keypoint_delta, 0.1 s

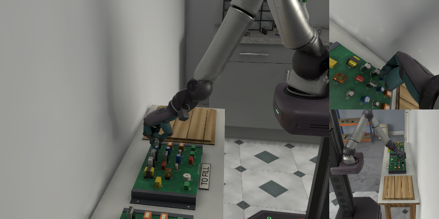R -35 516 930, -9 99 10, -98 -10 17, 0, tips 21 44 80, 18 48 125, 6 44 74, -10 40 66, -22 38 59. Base. Camera 586, 0 39 92, 100 1 0

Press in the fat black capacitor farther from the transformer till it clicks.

R500510497500501500500501500t500499500i499500500m500500500r500500500l500500501
